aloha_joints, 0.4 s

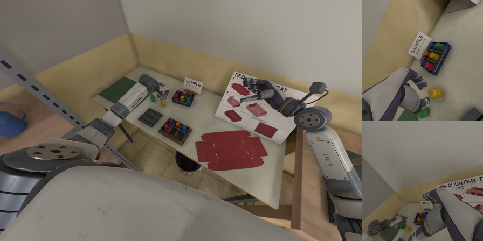R joints 31 40 -27 111 -105 38 -123, 573 -81 345, 3 96 -29, 100 -1 8, 96, tips 15 -12 123, 21 106 124, 4 106 125, -13 107 122, -28 104 102. L joints 31 38 -24 83 35 -61 -11, 649 362 94, 10 26 -96, -93 36 0, 25, tips 15 -27 124, 24 -67 125, 7 -67 125, -10 -40 66, -21 -39 59. Torso joints 771. Base. Camera 118 26 673, 54 20 -81, 35 -94 0
[0.537, 0.655, -0.413, 1.443, 0.604, -1.068, -0.192, 0.27, 0.015, -0.027, 0.124, 0.024, -0.067, 0.125, 0.007, -0.067, 0.125, -0.010, -0.040, 0.066, -0.021, -0.039, 0.059, 0.537, 0.706, -0.470, 1.938, -1.839, 0.657, -2.151, 1.00, 0.015, -0.012, 0.123, 0.021, 0.106, 0.124, 0.004, 0.106, 0.125, -0.013, 0.107, 0.122, -0.028, 0.104, 0.102, 0.771, 0.000, 0.000, 0.000]

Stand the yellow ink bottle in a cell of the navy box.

[0.546, 0.636, -0.421, 1.396, 0.575, -1.038, -0.190, 0.26, 0.015, -0.027, 0.124, 0.024, -0.067, 0.125, 0.007, -0.067, 0.125, -0.010, -0.040, 0.066, -0.021, -0.039, 0.060, 0.537, 0.706, -0.470, 1.937, -1.837, 0.657, -2.153, 1.00, 0.015, -0.012, 0.123, 0.021, 0.106, 0.124, 0.004, 0.106, 0.125, -0.013, 0.107, 0.122, -0.028, 0.104, 0.102, 0.771, 0.000, 0.000, 0.000]
